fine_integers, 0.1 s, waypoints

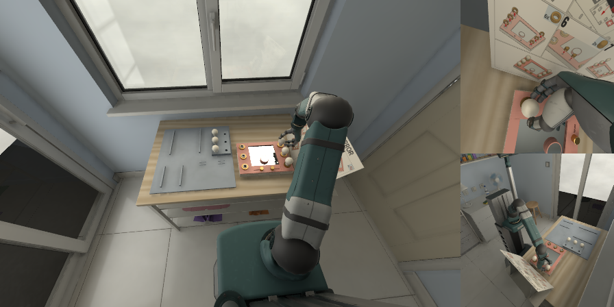R 615 -206 852, 33 50 -80, -43 -67 -60, 37, tips 7 20 123, 26 71 126, 6 74 125. Base. Head -5 52. Camera 15 166 1528, 61 -6 -79, -9 -100 0
61516,-20616,85191,-24088,7128,-2396,3737,699,2022,12350,2626,7086,12558,567,7433,12506,0,0,0,-898,9061

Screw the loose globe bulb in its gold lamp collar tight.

61092,-21312,87917,-24159,6966,-2337,5291,1265,1276,12403,2551,8009,12568,622,7970,12508,-2,-1,2,-932,9061
